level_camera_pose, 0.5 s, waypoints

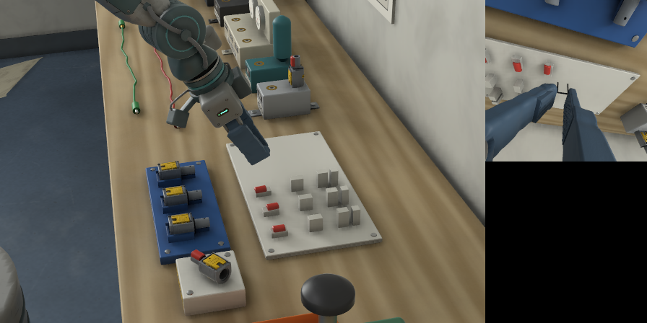R -7 608 1060, 44 88 17, -17 -10 98, 16. Base. Camera 681, -2 51 86, 100 5 0
R498652515544588517483490598016 B500500500

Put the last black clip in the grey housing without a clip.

R474652520540590516484490598013
